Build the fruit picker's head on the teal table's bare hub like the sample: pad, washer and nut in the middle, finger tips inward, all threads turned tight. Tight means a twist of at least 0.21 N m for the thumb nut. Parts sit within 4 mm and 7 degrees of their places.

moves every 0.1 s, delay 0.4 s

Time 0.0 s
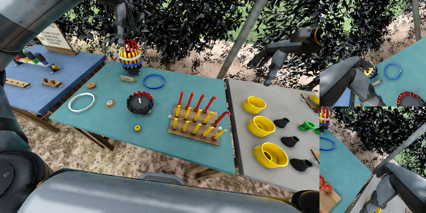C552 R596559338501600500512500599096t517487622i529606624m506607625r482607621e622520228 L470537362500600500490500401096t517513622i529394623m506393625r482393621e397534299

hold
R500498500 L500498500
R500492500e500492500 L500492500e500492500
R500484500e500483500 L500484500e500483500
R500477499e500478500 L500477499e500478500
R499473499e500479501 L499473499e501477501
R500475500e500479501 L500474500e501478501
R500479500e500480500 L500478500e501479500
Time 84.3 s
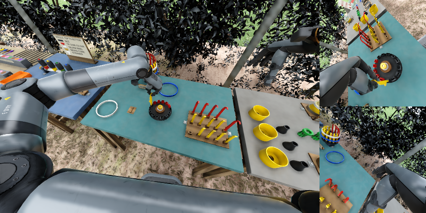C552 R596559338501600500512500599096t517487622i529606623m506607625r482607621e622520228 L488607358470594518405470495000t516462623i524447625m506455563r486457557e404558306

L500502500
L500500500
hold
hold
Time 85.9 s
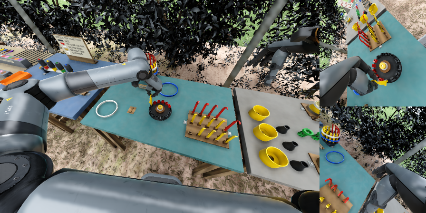C552 R596559338501600500512500599096t517487622i529606623m506607625r482607621e622520228 L488609358470594518405470495000t516464624i524446625m506455563r486457557e404559305

L544495480499527500500m500500506r500501505
L551509477499534501500m500500505r500501504
L556517476499539501500m500501505r500501504
L558521475499542500500
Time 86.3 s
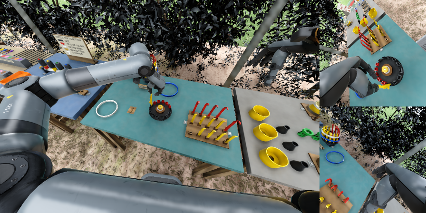C552 R596559338501600500512500599096t517487622i529606623m506607625r482607621e623520228 L493602356471594519404471501007t516470624i525438625m506456566r487458560e407557308

L558521474499542500500
L557520474500541500500
L554519477500539500500
L545519482500533500500
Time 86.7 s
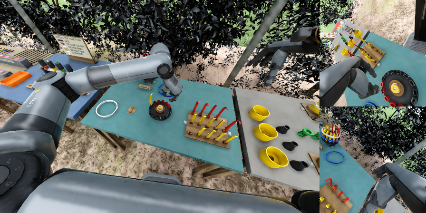C552 R596559338501600500512500599096t517487622i529606623m506607625r482607621e623520228 L515604347482594530416470545010t517472624i525435625m506456573r487459565e423560316

L533519488500525500500e541499497
L520521496500515500500e527502496
L510521503501506499500
L503517505
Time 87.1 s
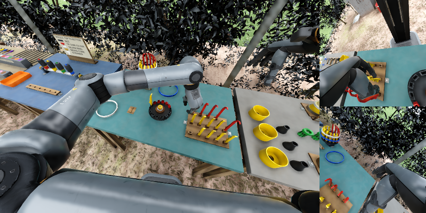C552 R596559338501600500512500599096t517487622i529606623m506607625r482607621e622520228 L537612338499594534452470583010t517472624i525435625m506457575r487459566e448564319

L501510504
L500504502500500500500
L500501500
hold
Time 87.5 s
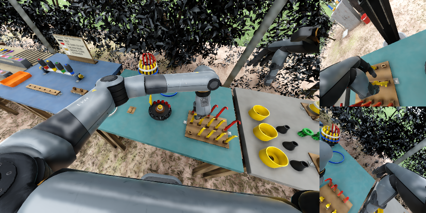C552 R596559338501600500512500599096t517487622i529606623m506607625r482607621e622520228 L550622334509594532481470593010t517472624i525435625m506457575r487459566e461565318

hold
hold
Lt500495500i500506500
hold
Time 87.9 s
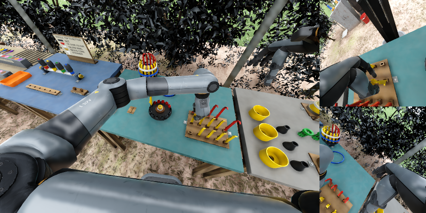C552 R596559338501600500512500599096t517487622i529606623m506607625r482607621e622520228 L551625335509594532481470593010t517472624i525435625m506457575r487459566e462566317

Lt500495500i500506500
Lt500496500i500506500
Lt500496500i500506500
Lt500496500i500506500
Lt500496500i500506499
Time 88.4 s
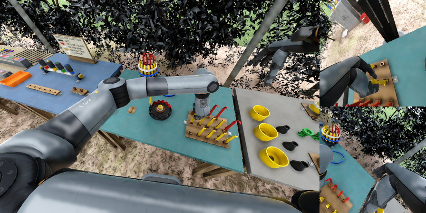C552 R596559338501600500512500599096t517487622i529606623m506607625r482607621e622520228 L551625335509594532481470593004t517469624i525440625m506457575r487459566e462566317

Lt500495500
Lt500498499i500504498
Lt501494497i500508497m500500498r500500498
Lt501491497i499510496m500500497r500500497
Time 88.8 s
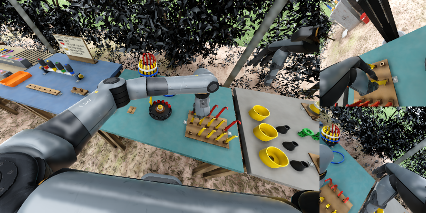C552 R596559338501600500512500599096t517487622i529606623m506607625r482607621e622520228 L551625335509594532481470593000t517464624i524446626m506457575r487459566e462566317

Lt501491497
L500499500m500500497r500500497
L500498500m500500497r500500497
L500495500m500500497
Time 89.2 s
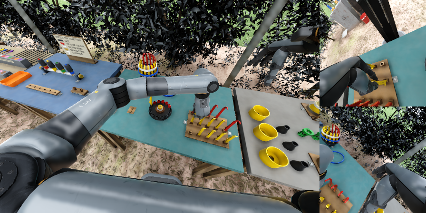C552 R596559338501600500512500599096t517487622i529606623m506607625r482607621e622520228 L551625335509594532481470593000t517464623i524448625m506457574r487459565e462566317

L500490500m500500497r500500497
L498484500500499500500
L496480501500497500500m500500497r500499497
L489478503500491500500
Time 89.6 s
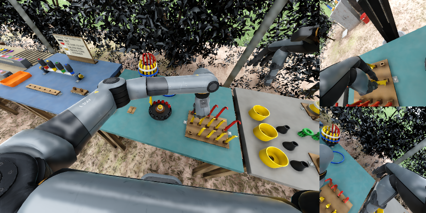C552 R596559338501600500512500599096t517487622i529606623m506607625r482607621e622520228 L551624335509594532481470593000t516463623i524448625m506457570r487459562e462566317

L478475505500482500500t503492498m500500497r500499498
L464472509499472500500
L452470513499463500500e443490502
L446470514500457500500m500499499r500499499e438488497
